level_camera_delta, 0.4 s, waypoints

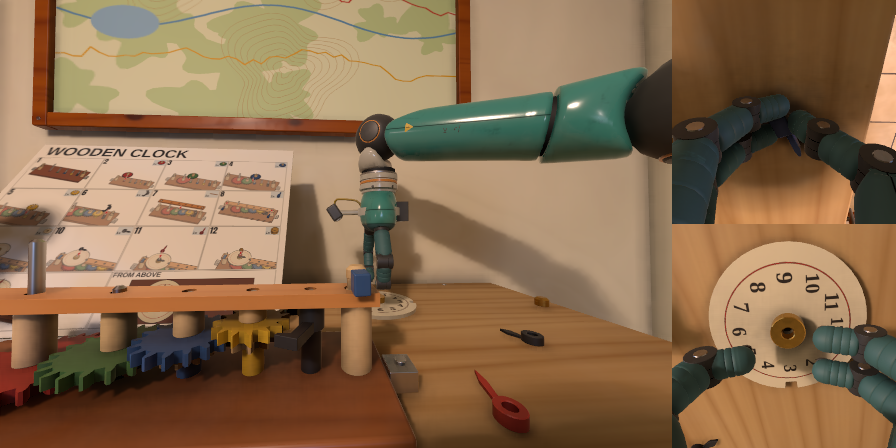R 68 90 358, 0 100 0, 6 0 100, 34, tips 0 -26 130, 12 25 131, -12 25 131. L -459 102 130, -3 100 5, -1 5 -100, 2, tips 0 11 145, 12 -5 145, -12 -11 146. Base. Camera 122, 0 -2 100, 100 0 0

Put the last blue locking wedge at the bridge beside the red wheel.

R500500500500500500499t500499501i500500500m500500500 L507478499499512500498t500494498i500502499m500508497
